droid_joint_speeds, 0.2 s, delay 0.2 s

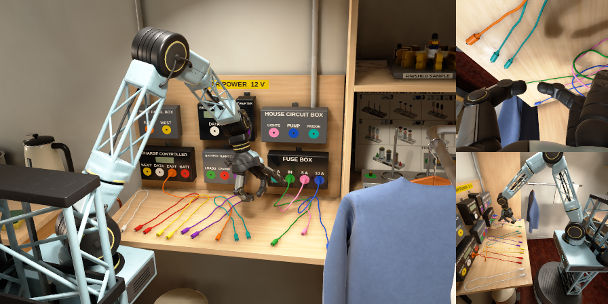R joints 35 27 19 109 -33 50 30, 613 -279 117, -9 -27 -96, 91 -42 3, 18, tips 0 -22 158, 30 122 159, 0 20 160, -30 125 157. Torso joints 461. Base. Camera -755 -720 836, 87 34 -35, 35 -94 -5

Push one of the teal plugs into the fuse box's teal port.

[-0.11, 0.10, -0.17, 0.15, 0.09, -0.03, 0.91, 0.88, 0.000, 0.000, 0.000, 0.000, 0.000, 0.000, 0.000, 0.000, 0.000, 0.000, 0.000, 0.000, -0.002, 0.000, 0.000, 0.00]
